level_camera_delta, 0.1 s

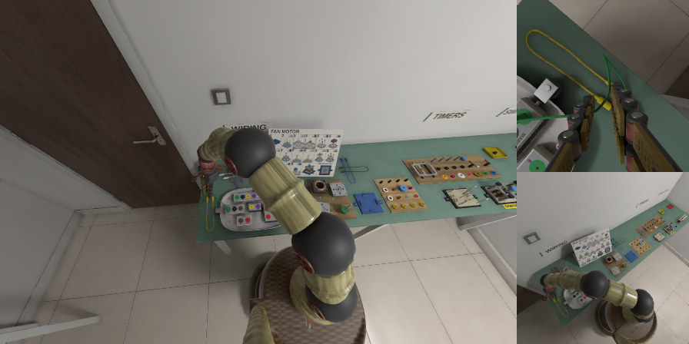R -265 832 421, -19 96 -20, -74 -1 67, 20. Base. Camera 931, 0 83 55, 100 0 0

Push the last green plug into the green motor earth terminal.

R485502531517477488499 B500500500
